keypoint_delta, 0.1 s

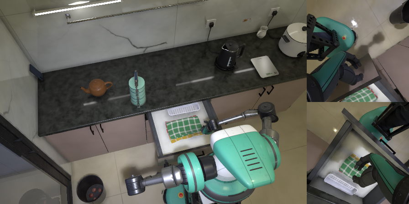R 374 1639 801, -20 57 79, 14 82 -56, 22, tips 15 28 124, 24 65 125, 7 66 125, -10 40 66, -21 39 60. L 79 1739 540, -22 49 84, -12 -87 48, 22, tips 15 -28 124, 24 -66 125, 6 -65 125, -10 -41 66, -21 -39 59. Base. Camera 2518, -1 85 52, 100 1 0

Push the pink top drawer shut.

R500499500499497503501504498t500500500i500500500m500501500r500500500l500500499 L500520500500501500500501500t500501500r500500500l501500500 B500500500
